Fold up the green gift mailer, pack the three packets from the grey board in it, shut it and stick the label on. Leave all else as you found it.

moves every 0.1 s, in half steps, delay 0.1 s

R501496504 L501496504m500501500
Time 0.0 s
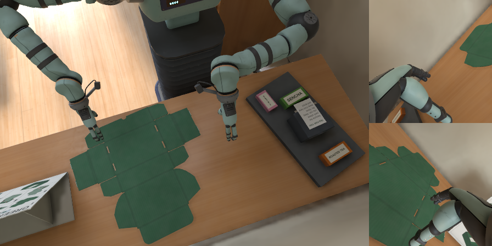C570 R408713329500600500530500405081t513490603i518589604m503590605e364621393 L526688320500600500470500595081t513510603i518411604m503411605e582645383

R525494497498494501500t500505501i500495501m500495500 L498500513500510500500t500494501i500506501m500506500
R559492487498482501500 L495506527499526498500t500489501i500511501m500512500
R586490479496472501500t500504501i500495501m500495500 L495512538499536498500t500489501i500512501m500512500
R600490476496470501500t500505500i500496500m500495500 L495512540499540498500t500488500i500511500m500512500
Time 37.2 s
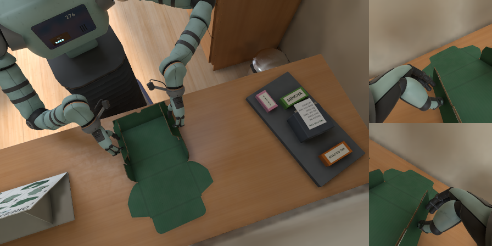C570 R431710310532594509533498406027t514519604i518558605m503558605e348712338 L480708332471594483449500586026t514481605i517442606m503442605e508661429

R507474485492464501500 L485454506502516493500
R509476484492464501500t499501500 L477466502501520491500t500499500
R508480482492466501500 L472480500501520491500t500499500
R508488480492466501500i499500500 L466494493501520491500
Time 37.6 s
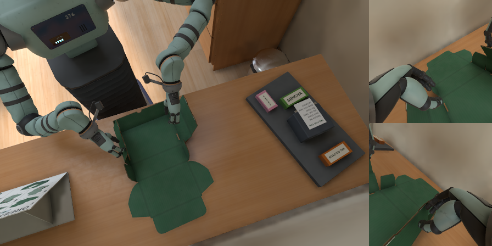C570 R433705307528595511557493418025t513520604i518558605m503558605e345706329 L476700333474596487460502591025t513480605i517442606m503442605e509655429

R504492477492464501500 L457506488501520491500
R504496475492464501500 L454512485501520491500
R503498473492466501500 L454514485501520491500
R502502471492466501500 L455514487501520491500
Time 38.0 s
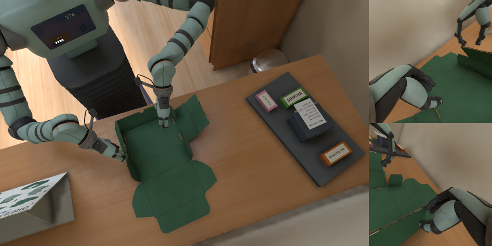C570 R434705302524596512577489437025t513521604i517558605m503558605e343701324 L468702330479597491474503597025t513479605i517442606m503442605e508657423

R502502471491464499500 L455516489499520492500
R503502473491466499500i501501500 L460520489499520492500e488510468
R503502473492466501500 L463524492502520493500e486510469
R503502473492466501500 L468526493501518491500
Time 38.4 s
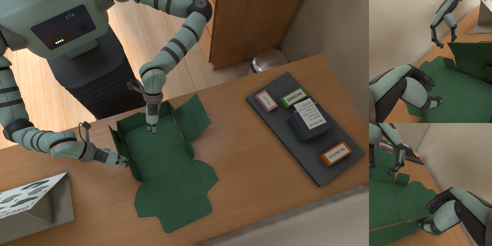C570 R435706295520597512591486460025t513520604i517558605m503558605e342698321 L459707327485599495490504599025t513479605i517442606m503442605e505660415

R503502473490466502500 L470532494501518491500
R504504475490464502500 L471538496501520491500
R503508478492464501500 L473538497501520491500
R501510480492466501500 L475538496501520491500
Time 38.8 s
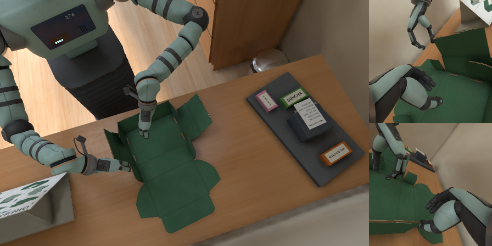C570 R436707289516598511598485487025t513520604i518558605m503558605e345693318 L453715325491600498505503600025t513479605i517442606m503442605e502664410

R500514483490466502500 L475538496501520491500
R499518485490466502500 L476538498499520492500
R500520487490466502500 L476540498499518492500
R498522490490466502500 L480544499502514493500
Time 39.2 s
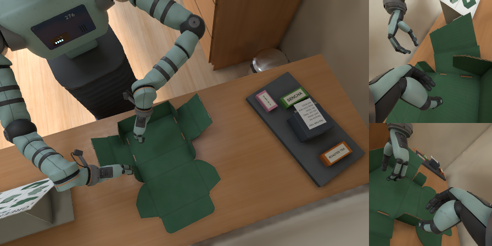C570 R437712285513599508598486514025t513520604i518558605m503558605e350689317 L448725324497600499520501598025t513479605i517442606m503442605e499669406

R498524490490466502500 L485546499501510496500
R500534494492472503500 L492546501499506498500
R502540499494482502500 L497540503
R500524500498490501500 L499522503
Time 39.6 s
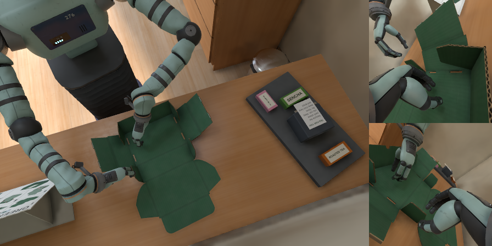C570 R437719282510599505592489536025t513520604i518558605m503558605e357685317 L445735324500600500526500596025t513479605i517442606m503442605e496675404

R499506503
hold
hold
hold
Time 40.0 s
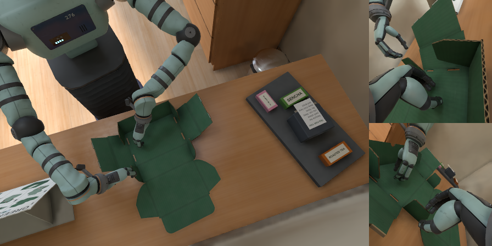C570 R437721282510599505591489539025t513520604i518558605m503558605e359685318 L445737324500600500526500596025t513479605i517442606m503442605e495677404

hold
L501498502
L503498501
hold
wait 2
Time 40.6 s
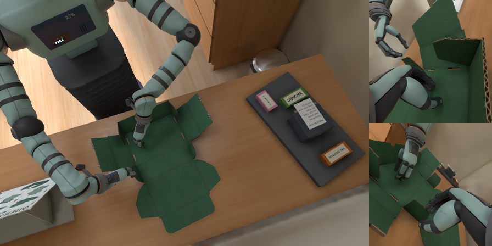C570 R437721282510599505591489539025t513520604i518558605m503558605e359685318 L446737324500600500526500596025t513479605i517442606m503442605e495677404

R521486505499498496500t500505500i500496500m500495500 L517508506500496500500
R541484506499494496500 L532518512500492500500
R535520508i500496500m500495500 L525520510500494500500
R518556508499498498500t500504500i500496500m500495500 L510516505
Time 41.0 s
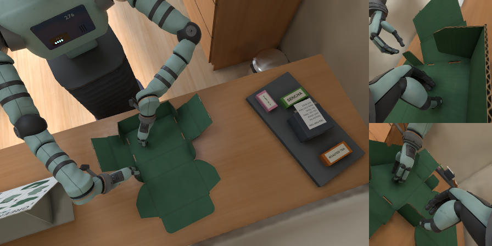C570 R443721283511599505590488541018t513524604i518555605m503554605e364682318 L450740325500600500523500597025t513479605i517442606m503442605e496678407

R504554505t500504500i500496500m500495500 L501516502
R501534502t500504500i500496500m500495500 L501520502t498501500
R503516501t500504500i500495500m500495500 L501522502t498501500
Rt500504500i500495500m500495500 Lt497501500i501500500
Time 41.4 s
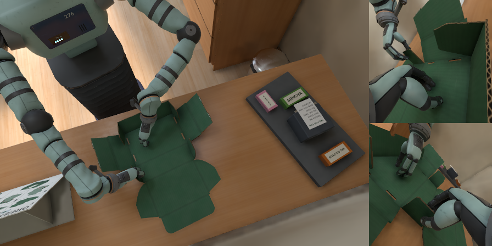C570 R444731284512599505590487542009t513528604i518551605m503549605e369681321 L450740325500600500522500597025t514479604i517442605m503442605e496678407

Rt500504500i500495500m500495500
Rt500504500i500495500m500495500
Rt500501500i500495500m500498500
R500496500499500503500t500504499i499498499m500498499 Lt496500500
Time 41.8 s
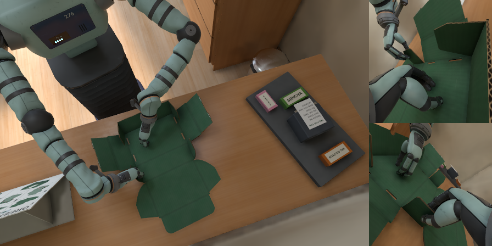C570 R444731284512599505590487542001t513531605i518545606m503544606e370681321 L450740325500600500522500597025t514480604i518442605m503443605e496678407

R507494506493500511500t501511496i499495497m500497497 Lm500499501
R513492512487502517500t501517493i499492496m500495497
R514488516480504520500t502517493i499491496m501494497 Lt495500501
R512486521475508518500m501493497 Lt495499501
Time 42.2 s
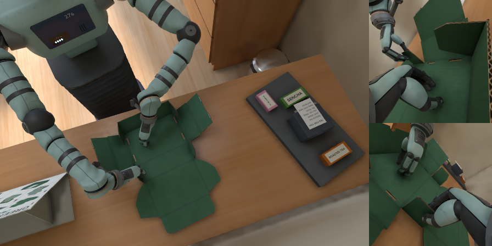C570 R446731285503600497591498542000t513533604i517544605m503544605e370681321 L450740325500600500522500597025t514480604i518443605m503443605e496678407

R506484528473514508500i499490496 Li501499501m500498501
R502484533474518499500 Lt494500501
R499486532481518494500i500491496 Lt494500500
R497488527488516491500
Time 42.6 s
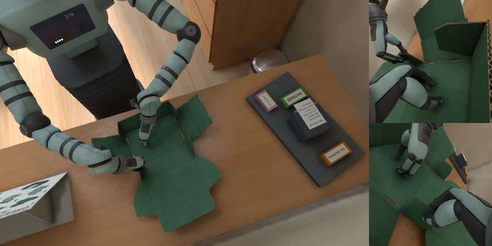C570 R446728291497597477595510530000t512533604i516544605m504545606e363689322 L450740325500600500522500597025t514479605i518443605m503442605e496678407

R496490525490516491500
R496492525493516492500
R495496532495522491500 Lt494499499i500498500
R491498539497526491500 Lm501498500
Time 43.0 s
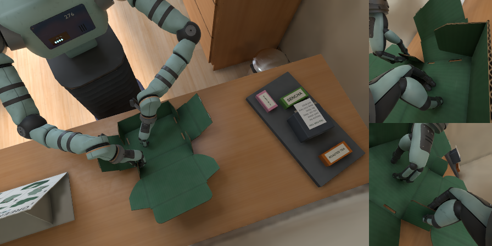C570 R445727295500596470598505517000t511533604i517543604m504545606e356695323 L450740325500600500522500597025t514480605i518443605m503442605e496678407

R489500540499524492500t506516494i500493497m500492496 Lt493499499
R490504536502520493500 Lt493499500
R491508529502514495500 Li500498501m500498501
R493508522501508497500
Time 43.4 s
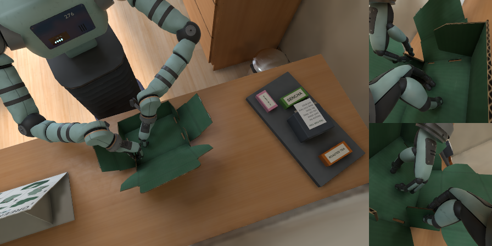C570 R443727303501595469600499500000t510533604i517543604m503545606e350702327 L450740325500600500522500598025t513480604i518442605m504442605e496678407

R496506512 Lt493499500
R499502504t507517493
hold
Lm499499501
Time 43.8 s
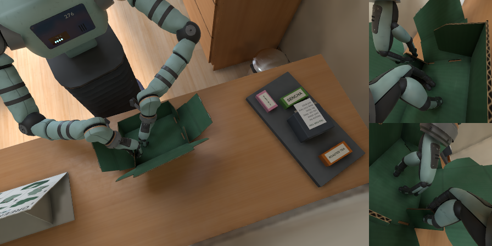C570 R442728305501595469600498498000t510533604i517543604m503545606e349705329 L450740325500600500522500598025t513479604i518442605m504442605e496678407

R501502502t508520491i500491496m501490495 L506516504499500498500t493502500i500494501m499496501
R499510504t509526487i499487493m501488493 L522490507496492499500t493509500i500487500m499489500
R498518505501502502500t509527486i499486493 L540458511489484500500t493518500i500480500m499482500
R496518506t509527486m501487493 L547426519485482501500t501520500i500481499m500481499
R492516507i498485492 L550414526484480502500t505519499i500485499m500484499
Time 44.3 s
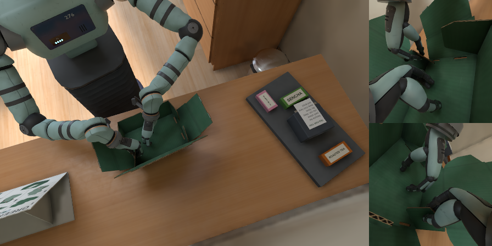C570 R442730305501595469600498497000t512534604i519543604m505544605e349705329 L455737326500600496516504599043t507486605i518431606m503432606e499677411

R491514505 L553418534484478504500t506511500i500492500m501491500
R492514501i500484492m501488494 L554426542486478503500i500497500
R493512498503502501500 L556428548485478501500e528456575
L555432552486478503500t501500500e523452579
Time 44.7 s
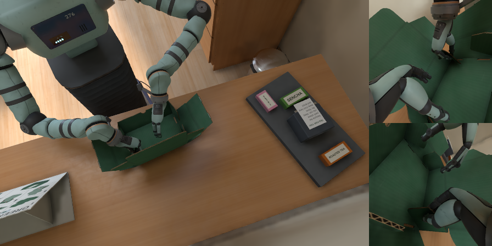C570 R442731307501595469600498497000t511534604i516543604m502544605e348706330 L467719333499599484500516599075t512504605i518416605m503417605e506670425

Rm503489495 L557436556486478503500e518450583
L557442558486478503500
L563458562485478506500
L569478566484478510500
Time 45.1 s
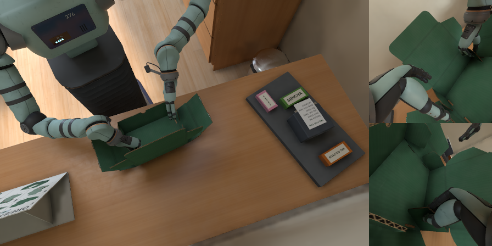C570 R442731308501595469600498497000t511534604i517543605m502544605e348707330 L480705345501596473483527595075t513504605i518417605m504417605e510659444

L572496569486478514500
L573506571486480514500
L569518571486480514500
L560530565487478516500
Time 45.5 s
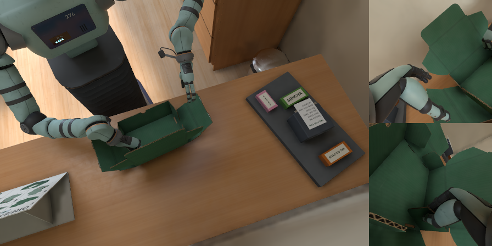C570 R442731308501595469600498497000t511534604i517543605m503544605e348707330 L495703361498592462465535587075t513504605i518417605m504417605e506648466

L537558544485478516500
L513584523485478516500
R496508495 L498590507486478514500e491612516
Rt509527485i499485492m501488493 L489580500489482510500e484606510
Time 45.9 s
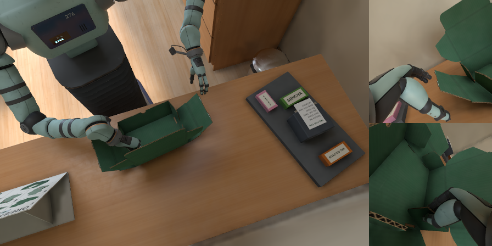C570 R442731308501595469600498497000t511534604i517543605m503544605e348707330 L504715370493587450447539575075t513504605i518417605m504417605e502654475

L489546498494490507500e485570506
hold
Rt508527486m499487493 L496498499
hold
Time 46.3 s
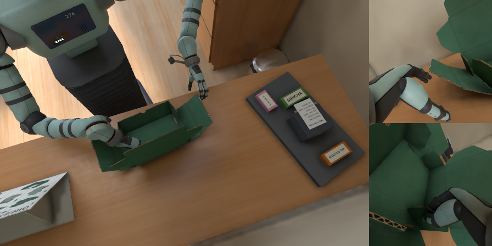C570 R442731307501595469600498496000t513534604i519543605m507544605e348706331 L503726370493583445439540568075t513504605i518417605m504417605e500669477

hold
Rm501488494
L497498499
L497498497
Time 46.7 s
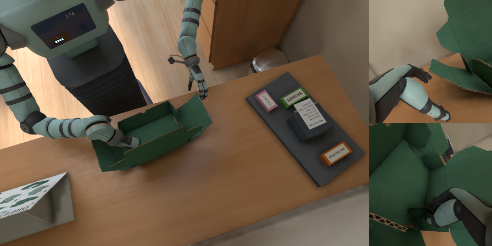C570 R442731308501595469600498497000t513534604i519543605m502544605e348706331 L503726370493583445439540568075t513504605i518417605m504417605e500669477

hold
hold
hold
L479492495493500494500
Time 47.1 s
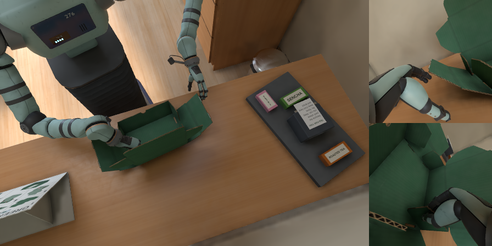C570 R442731307501595469600498496000t513534604i519543605m504544605e348706331 L503727370493583445439540568075t513504605i518417605m504417605e500669476

L460488489488498490500
L455486487485498488500
L451486484483498489500
L442482481483496489500e476562494
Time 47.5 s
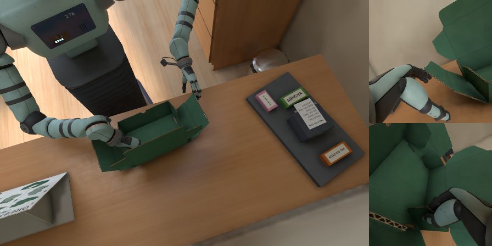C570 R442731307501595469600498496000t513534604i519543605m504544605e348706331 L495724367500578438441550564075t513504605i518417605m504417605e497677478

Rt509528485m500487493 L430482477484494491500e473570484
R495508498 L425488470485490495500e461588474
R494508500 L428492467489486498500e453592464
R494510500 L452494469496498495500
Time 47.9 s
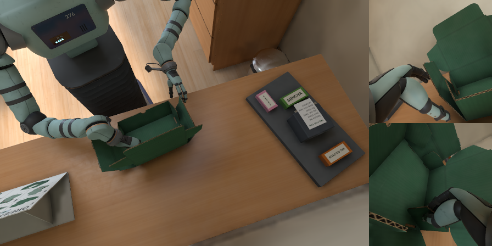C570 R442731308501595469600498496000t513534604i519543605m504544605e348707331 L481722361509571430440560553075t513504605i517417605m504417605e490693474

L479496472502514493500
L493496475505522492500
L495496476505524492500
Rm501489494 L495496476507520485500
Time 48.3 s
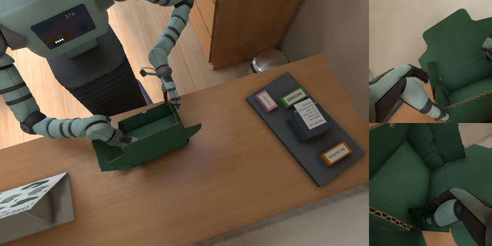C570 R441732308501595469600498496000t513534604i519543605m503543605e348707331 L477721355506571430449563559076t513504605i517417605m504417605e490698468

R495506498 L492494477509516478500i501501500
L490494478510514475500
Rm502491495 L492494479510514475500
L493496486510518481500e525468474
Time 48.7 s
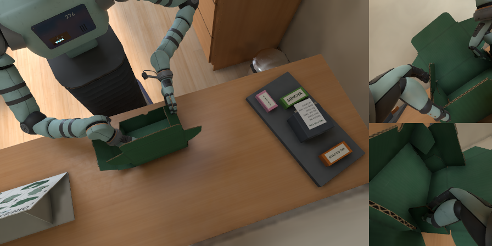C570 R441732308501595469600498496000t514534604i519543605m501542604e347707331 L476721350510574434467565569076t512505604i517418605m504417605e495693462

L491498493509522488500e526460484
L492498495506526493500i502500501e524460489
L492498495506526493500
L491498493508526493500
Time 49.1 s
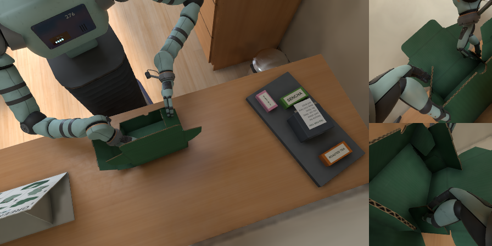C570 R441732308501595469600498496000t514534604i519543605m501542604e347707331 L474721348505577437485563576076t513505604i517416605m504417605e500686459

L489500493510526492500
L490502491518518496500t500499500
L496504489525510497500t500498500
L498504488529506498500t500499500
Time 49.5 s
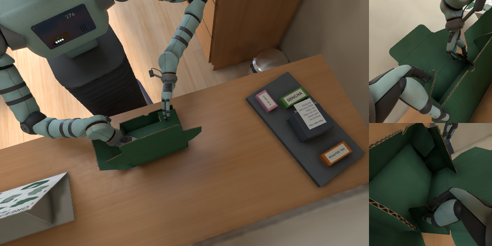C570 R441732308501595469600498496000t514534604i519543605m501542604e347707331 L473722347499583445500555583076t513505604i518417606m504417605e505677454

L498506488531504497500i501501500
L498506490529502498500
L499508492527500499500i500501499
L499508492527498499500
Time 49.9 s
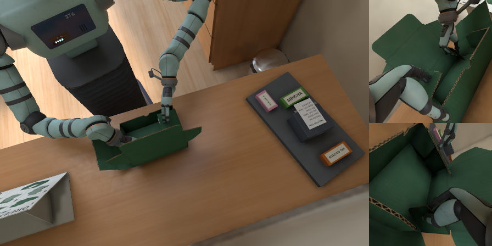C570 R441732308501595469600498496000t514534604i519543605m501542604e347707331 L473723346499593463503537593076t513505604i519417606m504417605e509666444

L499510492527498499500
Rt507528485i497484492m503490495 L500516489532496501500t500498501e500462442
L501518491535494502500i499499500
L502520493526496501500
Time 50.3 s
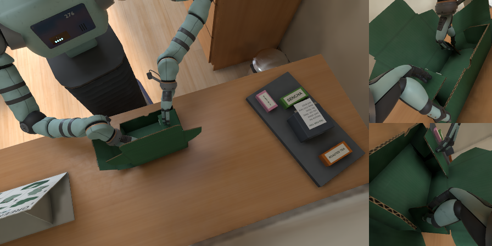C570 R441732308501595469600498496000t513534604i519543605m501543605e347707331 L473723345499598480501520598076t513506604i519418605m504418603e509658435

Lm499499503
Lm499499504
Lt500496500
hold
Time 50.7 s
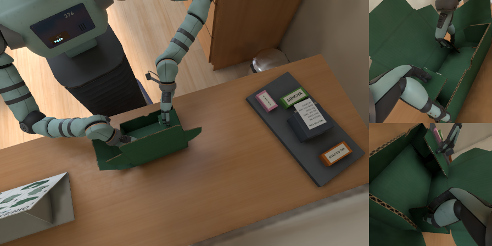C570 R441732308501595469600498496000t513534604i518543605m501543605e348707331 L473723344500599485500515599076t513506604i518417605m504418602e509655432

Lt500491500m499499503
Lt501481501
Lt503470500
Lt502470499
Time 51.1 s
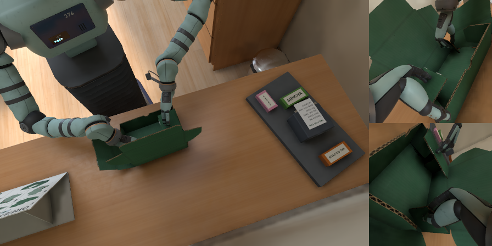C570 R441732308501595469600498496000t513534604i518543605m501543605e347707331 L473723344500599484500516599074t514503604i518417605m504417603e509655432

Lt503469497
Lt503470495m500504502
Lt504470494
Lt504471493
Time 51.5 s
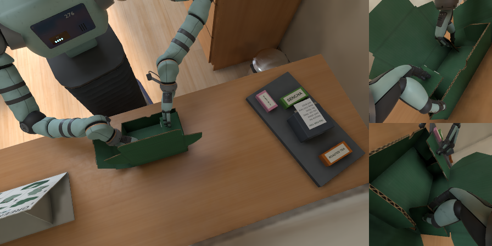C570 R441732308501595469600498496000t513534604i518544605m501542604e347707331 L473724344500599485500515599066t514488605i517413604m502407602e509655432

hold
hold
hold
Rt506528485i498483491 L497510497498500501500
L498496505483500500500t497517503
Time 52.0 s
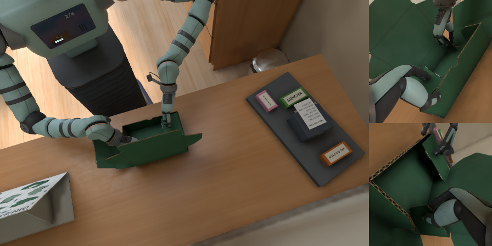C570 R441732308501595469600498496000t514534604i518544605m502541604e347707331 L473726344499599487500513599042t517468601i518416605m503412604e509656431

L497494510476500498500t496528504
L497494510476498498500t496530504
L496494508474498499500t498517502m500503501
L498496505476500498500t500499501m500504501
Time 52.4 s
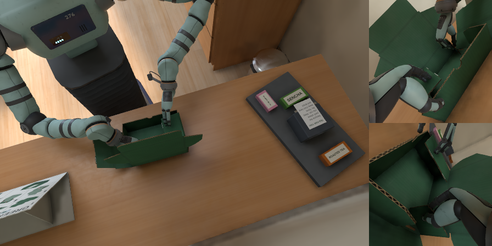C570 R441732308501595469600498496000t514534604i518544605m502541604e347707331 L473725345501596472500528596061t514488604i518417605m503413604e509662438

L499498504485500499500t501491500m500504501
Lt501489500m500504501
L498498501m500504500
R498498501500500500500t504528485 Lm500504501
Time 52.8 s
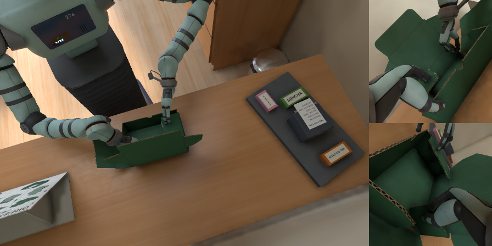C570 R441732308501595469600498496000t514534604i518544605m502541604e347707331 L473725345501592461500539592057t514487605i518417605m503417605e508668443

Lm500505501
Lt500498499m501505501
hold
Lm500504500
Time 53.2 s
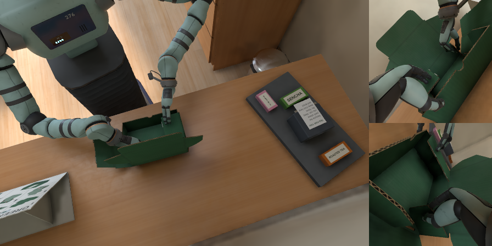C570 R441732308501595469600498496000t513534604i518544605m502541604e347707331 L473725345501592461500539592053t515484605i518417605m503420606e508668444

hold
Lt500498500
R497506499
R497510497503498501500
